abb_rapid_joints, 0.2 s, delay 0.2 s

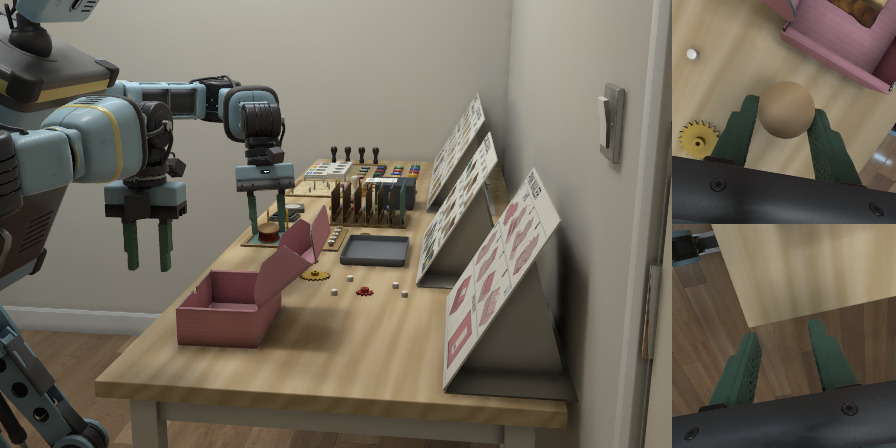R joints 114 52 -84 131 91 -95 -11, 380 -202 172, 0 -1 -100, 100 0 0, 40. L joints 112 50 -90 115 87 -74 -8, 478 175 136, 11 -23 -97, -96 -29 -4, 41. Torso joints 412. Base. Camera 833 -1356 533, -14 96 -24, 99 14 0
T_ROB_R: MoveAbsJ [113.6,51.7,-84.0,130.7,91.2,-94.6,-11.0], vmax, fine, tool0;
T_ROB_R: g_MoveTo 39.9;
T_ROB_L: MoveAbsJ [112.2,50.0,-90.1,114.7,86.6,-73.5,-8.5], vmax, fine, tool0;
T_ROB_L: g_MoveTo 40.9;
Set_torso [412.2];
Set_base [0.0,0.0,0.0];

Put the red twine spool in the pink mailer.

T_ROB_R: MoveAbsJ [113.4,51.7,-84.1,130.7,91.0,-94.4,-11.1], vmax, fine, tool0;
T_ROB_L: MoveAbsJ [113.5,42.4,-91.6,123.4,88.0,-78.1,-7.1], vmax, fine, tool0;
T_ROB_L: g_MoveTo 34.8;
Set_torso [413.0];
